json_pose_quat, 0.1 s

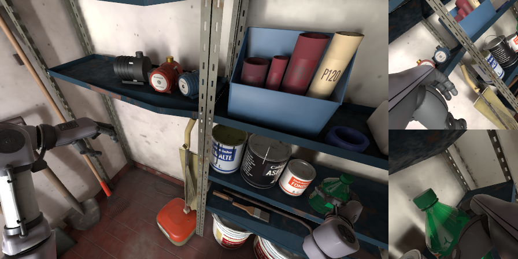R 481 -569 946, 88 -28 -38, -30 -95 1, 76, tips 15 2 124, 25 92 125, 5 94 125, -15 93 122, -37 88 109. L 664 194 1133, 27 -29 -92, -51 76 -39, 44, tips 15 -17 124, 23 -76 125, 5 -76 125, -11 -40 66, -27 -37 59. Base. Head -10 40. Camera 243 -15 1518, 75 -13 -64, -17 -98 0
{"right": {"position": [0.481, -0.569, 0.946], "rotation": [0.087, 0.820, -0.124, 0.552], "gripper": 0.076, "thumb": [0.015, 0.002, 0.124], "index": [0.025, 0.092, 0.125], "middle": [0.005, 0.094, 0.125], "ring": [-0.015, 0.093, 0.122], "little": [-0.037, 0.088, 0.109]}, "left": {"position": [0.664, 0.194, 1.133], "rotation": [0.088, -0.292, 0.934, -0.183], "gripper": 0.044, "thumb": [0.015, -0.017, 0.124], "index": [0.023, -0.076, 0.125], "middle": [0.005, -0.076, 0.125], "ring": [-0.011, -0.040, 0.066], "little": [-0.027, -0.037, 0.059]}, "base": [0.000, 0.000, 0.000], "head": [-0.176, 0.701]}

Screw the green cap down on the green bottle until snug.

{"right": {"position": [0.515, -0.629, 0.942], "rotation": [0.111, 0.814, -0.159, 0.548], "gripper": 0.061, "thumb": [0.017, 0.036, 0.121], "index": [0.025, 0.073, 0.126], "middle": [0.004, 0.083, 0.124], "ring": [-0.015, 0.086, 0.122], "little": [-0.037, 0.087, 0.110]}, "left": {"position": [0.664, 0.194, 1.134], "index": [0.023, -0.077, 0.125], "ring": [-0.012, -0.040, 0.066], "little": [-0.027, -0.038, 0.059]}}
